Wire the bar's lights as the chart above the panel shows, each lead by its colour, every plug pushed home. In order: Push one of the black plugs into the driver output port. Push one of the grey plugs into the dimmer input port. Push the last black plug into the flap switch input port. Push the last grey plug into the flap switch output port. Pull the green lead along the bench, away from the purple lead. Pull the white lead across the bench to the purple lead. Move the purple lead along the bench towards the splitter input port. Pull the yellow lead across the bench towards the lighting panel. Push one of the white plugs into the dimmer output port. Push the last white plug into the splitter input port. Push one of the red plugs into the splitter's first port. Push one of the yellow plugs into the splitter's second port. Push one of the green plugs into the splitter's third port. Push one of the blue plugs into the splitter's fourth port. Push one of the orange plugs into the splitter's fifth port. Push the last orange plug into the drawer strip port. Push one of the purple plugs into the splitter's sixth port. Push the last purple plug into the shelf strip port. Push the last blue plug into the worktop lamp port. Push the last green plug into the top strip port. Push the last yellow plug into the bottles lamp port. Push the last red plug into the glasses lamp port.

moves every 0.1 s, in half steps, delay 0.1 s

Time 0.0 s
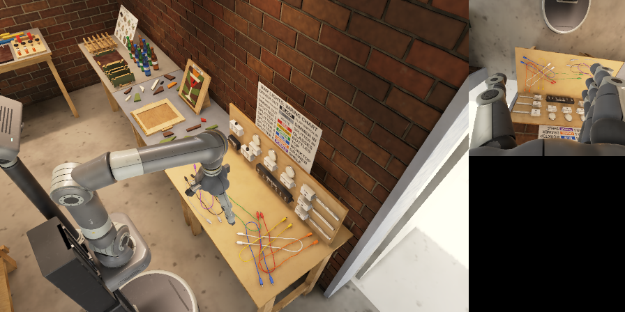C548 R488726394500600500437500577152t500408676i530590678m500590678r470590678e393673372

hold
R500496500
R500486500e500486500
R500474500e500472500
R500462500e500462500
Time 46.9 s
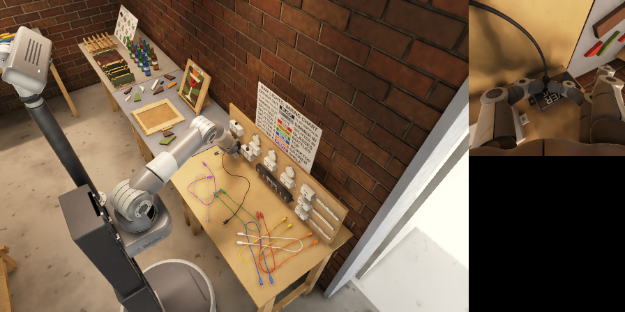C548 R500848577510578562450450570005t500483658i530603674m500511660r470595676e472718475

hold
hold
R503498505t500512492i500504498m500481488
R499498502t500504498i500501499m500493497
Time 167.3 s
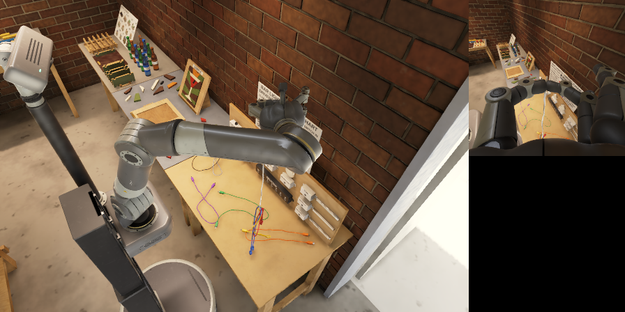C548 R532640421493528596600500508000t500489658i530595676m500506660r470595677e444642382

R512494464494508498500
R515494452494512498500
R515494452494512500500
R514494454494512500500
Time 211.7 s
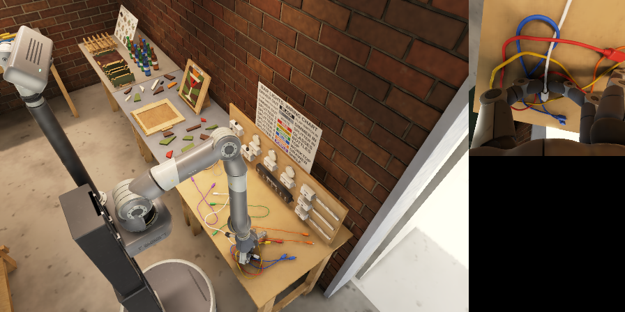C548 R524863408520598494542497591006t500482658i530621660m500511660r470625657e496702440

Rt500504500m500495500
Rt500505500m500495500
Rt500505500m500495500
R500492500499500498500t500502500
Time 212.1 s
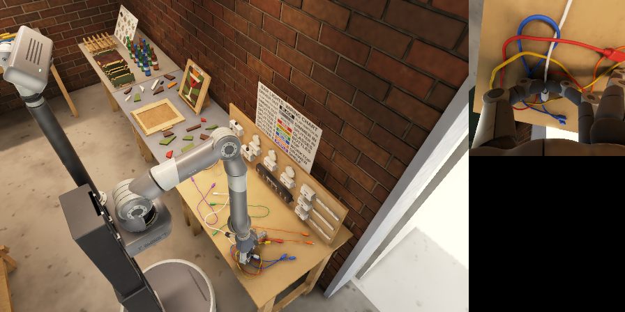C548 R524863408520598494542497591000t500486658i530621660m500507661r470625657e496702440

R500478500496500491500t500506496i500502498m500490494r500497503
R499464502494500484500t500513492i500498501m500480486r500493506
R499454502490500481500t500518488i500494504m500474479r500493506
R502454501490500481500i500493505m500474480r500492506
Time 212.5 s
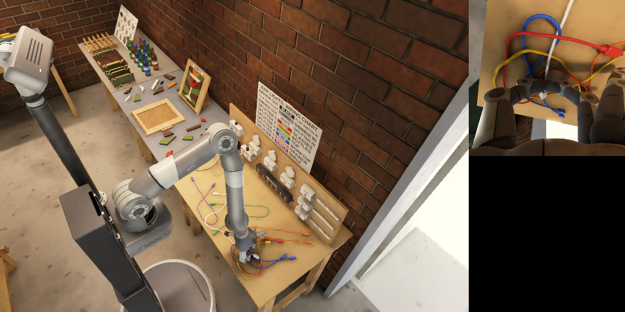C548 R524857408528596491542496591000t500486659i530617663m500506661r470620661e488700452

R502460499492500483500i500495503r500492506
R502472499495500488500i500499501m500474480r500492506
R500488500498500493500i500501499r500492505
Rr500492505
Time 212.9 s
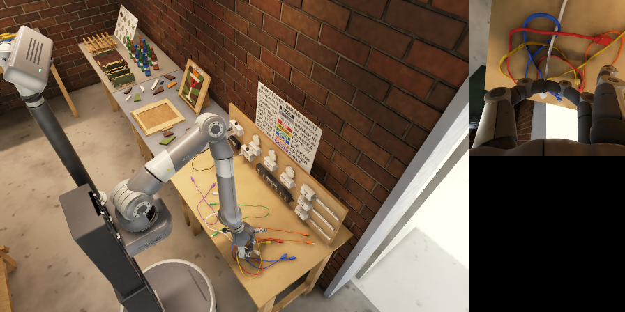C548 R525850408538592487541496591000t500487659i530607671m500506661r470611668e481700461

Rr500492505
Ri500496502r500492504
Ri500494503
Ri500494504r500496502
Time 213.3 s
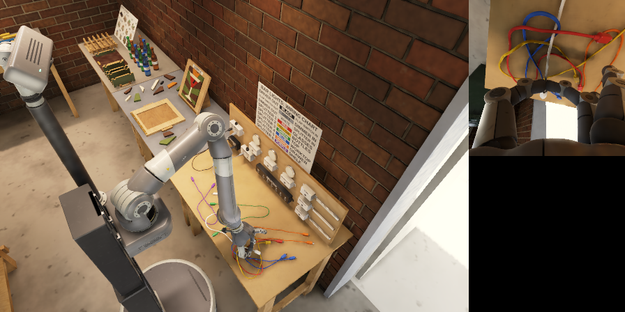C548 R525850408538591486541496591000t500487659i530606671m500506661r470601674e480700462

Ri500494503r500495502
R500496500498502499500
R499476504495506497500i500498501
R498450508491510494500i500498501
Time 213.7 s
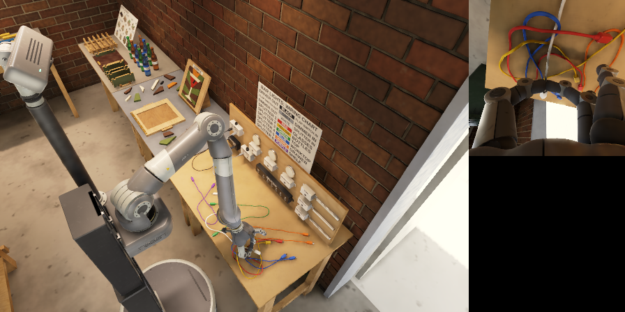C548 R525849408539591485543497590000t500487659i530599675m500506661r470595676e478699463

R497422512488512491500i500497501
R496404514483516487500i500498501
R496398515481518487500i500498500
R495396517480518489500i500498501
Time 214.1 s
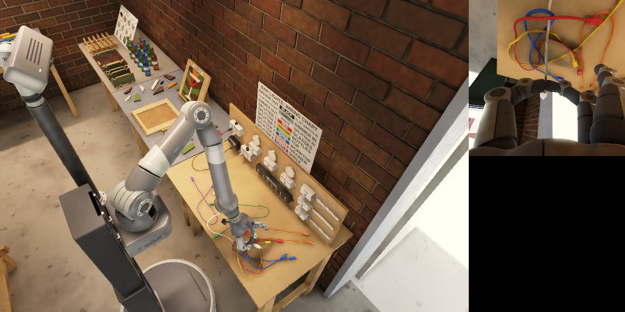C548 R524831410543586472551502586000t500487659i530597676m500506661r470595676e459687472

R498396516478518490500m500474480
R500396515478518490500i500499500
R500396516478518490500
R498396516478518490500
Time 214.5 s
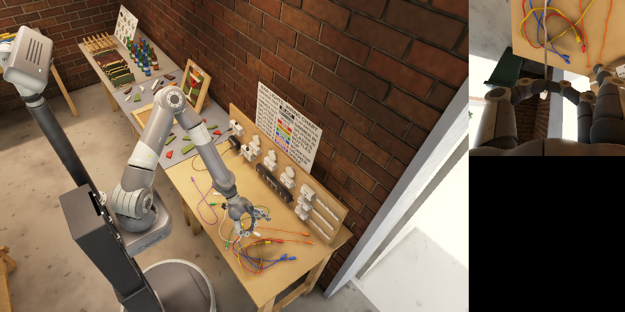C548 R524808413544577455563510577000t500487659i530594677m500505661r470595676e435678477

R498396516476516490500
R500396515475516492500e425500511
R500396515475516493500
R503396513475516493500
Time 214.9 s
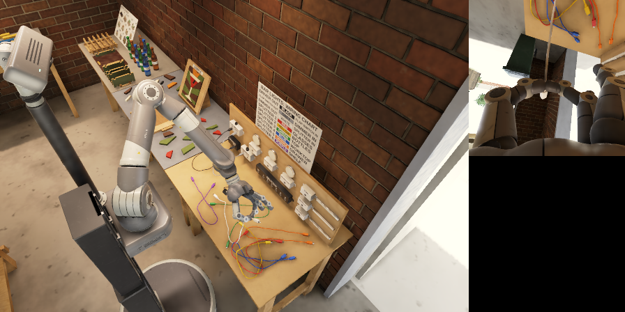C548 R523785416542566438572517567000t500487659i530594676m500505661r470595676e419676479

R502394515475516493500
R500394515474516495500
R500396515474514495500
R503396513476514496500
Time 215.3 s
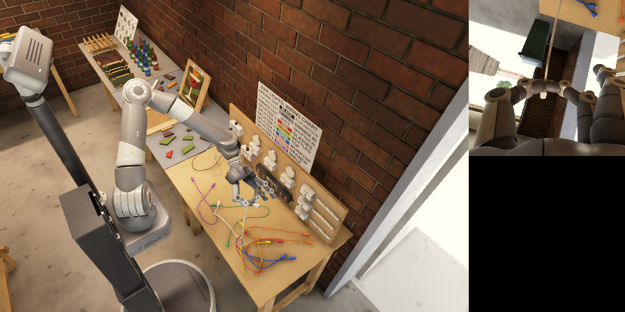C548 R523762419537553424580524555000t500487659i530594676m500505661r470595676e411676479

R503394513476514498500
R501394513475514500500t500518487
R501396513475514500500
R503394513475514500500
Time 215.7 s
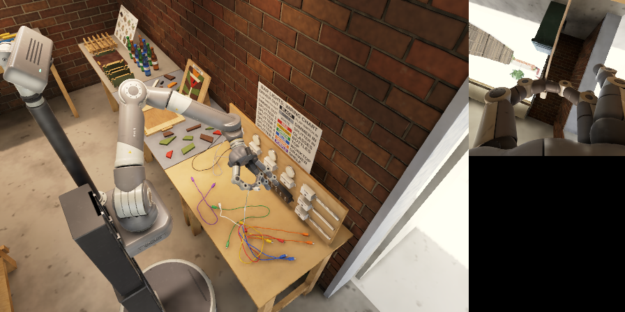C548 R522739421529540413585531543000t500487659i530594676m500505661r470595676e409678480

R503394513475512502500e510526519
R501396511475512502500
R501396511475512502500
R501394511476512504500
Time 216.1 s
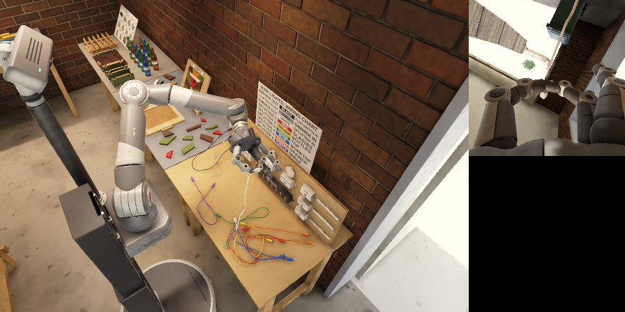C548 R522716424521525406587538530000t500487659i530594676m500505660r470595676e411681482

R501394511476512504500
R501394511476512504500
R501394513478510507500
R501400513480510507500
